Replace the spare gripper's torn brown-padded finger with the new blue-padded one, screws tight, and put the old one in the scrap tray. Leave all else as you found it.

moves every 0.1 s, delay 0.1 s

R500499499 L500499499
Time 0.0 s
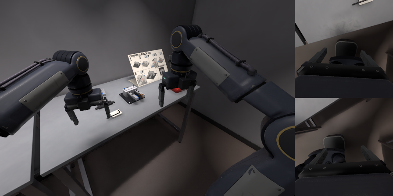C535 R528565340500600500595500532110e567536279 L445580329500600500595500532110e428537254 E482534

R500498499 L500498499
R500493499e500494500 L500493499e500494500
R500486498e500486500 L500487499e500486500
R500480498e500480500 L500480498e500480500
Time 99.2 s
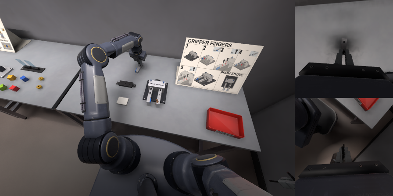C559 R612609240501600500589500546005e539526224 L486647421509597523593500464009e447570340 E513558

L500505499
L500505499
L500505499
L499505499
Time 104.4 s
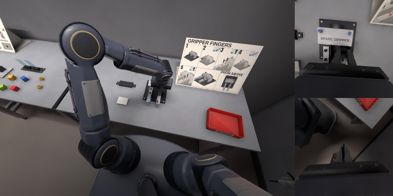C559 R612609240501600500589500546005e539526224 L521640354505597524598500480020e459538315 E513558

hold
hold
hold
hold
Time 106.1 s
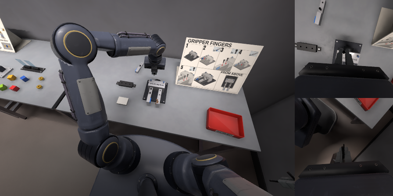C559 R612609240501600500589500546005e539526224 L510626379503597524599500488009e452540317 E513558

L477500555500508500500
L477499553501508500500
L478500552501507500500
L478503551501507500500
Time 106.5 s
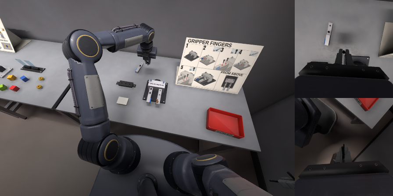C559 R612609240501600500589500546005e539526224 L500626402506597523597500477009e450550327 E513558

L479512549501507500500
L480521544501506500500
L485527535501505500500
L489530527501504500500
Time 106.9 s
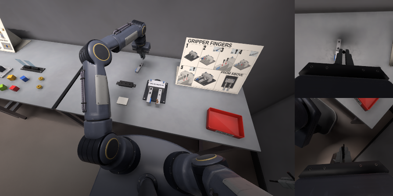C559 R612609240501600500589500546005e539526224 L491632422508597522595499468009e452564338 E513558

L493526517
L496519508501501500500
L499512502
L500509500
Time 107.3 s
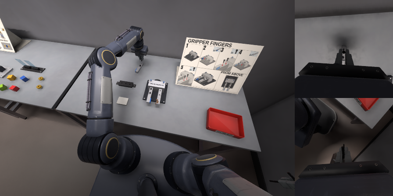C559 R612609240501600500589500546005e539526224 L488643429509597523594500465009e454575343 E513558

L500505499
L500502499
L500500499
L500500499
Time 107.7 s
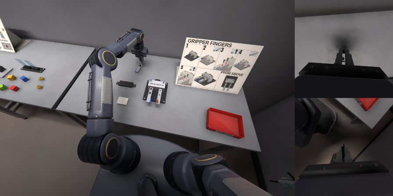C559 R612609240501600500589500546005e539526224 L488645429509597523594500465009e454576343 E513558

hold
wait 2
L500500498
L500502498
L500504498500501501500
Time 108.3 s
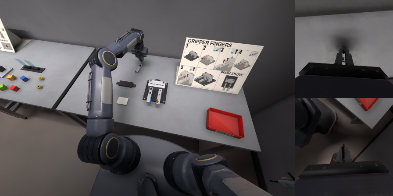C559 R612609240501600500589500546005e539526224 L488646429509597523594500465009e454576343 E513558

L500505498
L500505498
L499505499
L499505499
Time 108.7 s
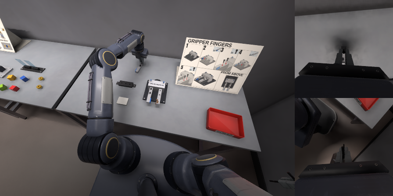C559 R612609240501600500589500546005e539526224 L488648428508597523593501464009e454577344 E513558

L500505499
L500505499e498506503
L500506499
L499505499
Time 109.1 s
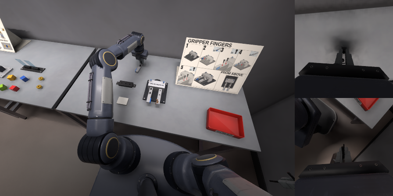C559 R612609240501600500589500546005e539526224 L488650428508597523593501464009e453579344 E513558

L500502499
hold
hold
L500500499500500500511
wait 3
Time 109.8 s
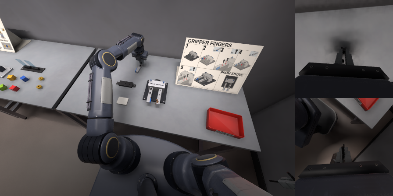C559 R612609240501600500589500546005e539526224 L488652428508597523593500464009e453579345 E513558

hold
hold
L500496499
L500489499
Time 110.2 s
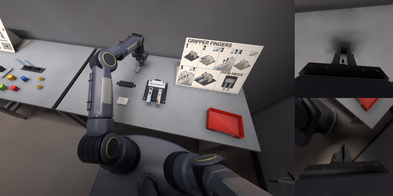C559 R612609240501600500589500546005e539526224 L488652428508597523593500464020e453579344 E513558

L501479496500500500507
L504468487500499500500
L507463476500499500509
L510462465500498500500
